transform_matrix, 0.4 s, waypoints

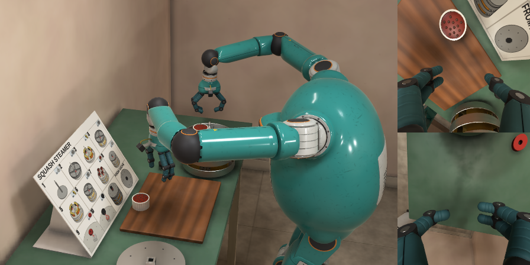R 485 -276 103, 1 1 -100, 89 45 1, 45, tips 0 -32 130, 12 31 131, -12 31 131. L 486 205 108, 1 0 -100, 85 -53 0, 78, tips 0 48 146, 12 -47 147, -12 -47 147. Base. Camera -160 1551 1097, 31 -82 -49, -93 -36 2
right matrix: -0.447 0.895 0.008 0.485 0.895 0.446 0.009 -0.276 0.004 0.011 -1.000 0.103; gripper: 0.045; thumb: 0.000 -0.032 0.130; index: 0.012 0.031 0.131; middle: -0.012 0.031 0.131
left matrix: 0.534 0.846 0.005 0.486 0.846 -0.534 0.002 0.205 0.005 0.003 -1.000 0.108; gripper: 0.078; thumb: 0.000 0.048 0.146; index: 0.012 -0.047 0.147; middle: -0.012 -0.047 0.147
base: 0.000 0.000 0.000

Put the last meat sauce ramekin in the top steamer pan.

right matrix: -0.447 0.895 0.008 0.485 0.895 0.446 0.008 -0.276 0.004 0.011 -1.000 0.103; gripper: 0.046; index: 0.012 0.030 0.131
left matrix: 0.512 0.859 0.001 0.511 0.859 -0.512 0.007 0.298 0.007 -0.003 -1.000 0.076; thumb: 0.000 0.049 0.146
